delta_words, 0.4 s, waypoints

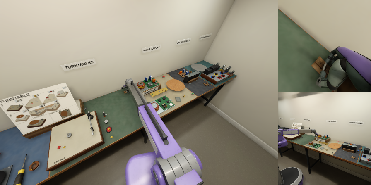R -156 831 825, 6 99 -11, -48 12 87, 10, tips 17 26 104, 18 68 105, 7 33 80, -8 30 72, -17 30 64. Base. Camera 836, 0 72 70, 100 0 0

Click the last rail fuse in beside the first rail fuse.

R up 6 close 10t501503499i500497499m500500495r500499496l501500498 B500500500
